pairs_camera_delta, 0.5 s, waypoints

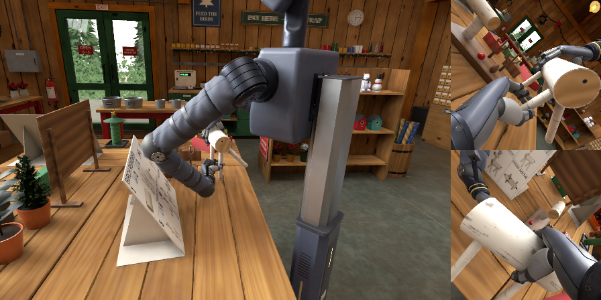R -46 -50 1310, 18 87 47, -90 33 -28, 69, tips 19 4 125, 20 95 126, 4 82 125, -12 85 122, -28 98 106. L -28 66 1249, 66 -24 71, 75 24 -61, 18, tips 16 -30 125, 25 -63 125, 6 -63 126, -10 -43 56, -22 -42 51. Base. Camera 562, 2 -94 -33

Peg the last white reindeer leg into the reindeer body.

R: position x=+0 y=-3 z=-1 rotation rx=-0.2 ry=-0.1 rz=-0.1 grip=-15 thumb thumb_x=-2 thumb_y=+40 thumb_z=-3 index index_x=+0 index_y=-20 index_z=+2 middle middle_x=+1 middle_y=-12 middle_z=-2 ring ring_x=+0 ring_y=-2 ring_z=+0 little little_x=+0 little_y=-1 little_z=+1 | L: position x=+1 y=+2 z=-1 rotation rx=-0.1 ry=+0.0 rz=+0.0 grip=+10 thumb thumb_x=+0 thumb_y=+7 thumb_z=+0 index index_x=+0 index_y=-6 index_z=+0 middle middle_x=-1 middle_y=-6 middle_z=+0 ring ring_x=+0 ring_y=+0 ring_z=+0 little little_x=+0 little_y=+0 little_z=+0 | base forward=+0 left=+0 turn_left=+0.0
